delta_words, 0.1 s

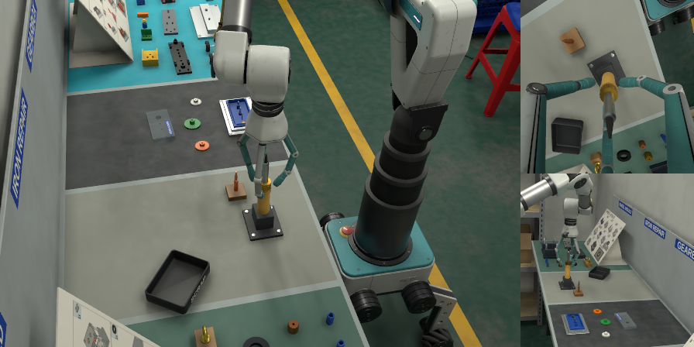R 37 846 845, 0 100 0, 73 0 -68, 43, tips 0 -28 200, 24 14 199, -24 14 200. Camera 973, 2 69 72, 100 -3 0

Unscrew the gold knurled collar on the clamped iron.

R right 1 up 3 near 2 close 4t500503500i498499500m503498500
